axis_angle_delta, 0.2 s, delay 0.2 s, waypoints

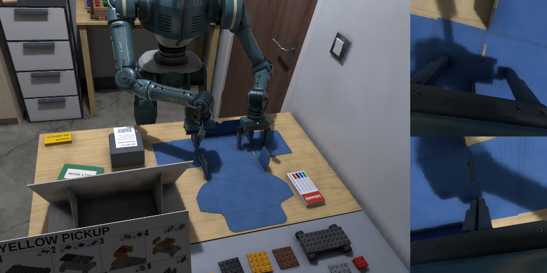R 455 31 42, -5 0 -100, 7 -100 0, 3. L 459 271 17, 30 2 -95, 7 -100 0, 109. Base. Camera 1380 -254 926, -71 24 -66, 22 97 12

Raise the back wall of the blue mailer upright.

right position: 0.4 0.1 -1.2; rotation: -0.91 0.21 -0.34 0.6; gripper: 0.4
left position: -0.2 0.1 -2.3; rotation: 0.12 -0.98 -0.15 7.1; gripper: 11.0
base: 0.0 0.0 0.0
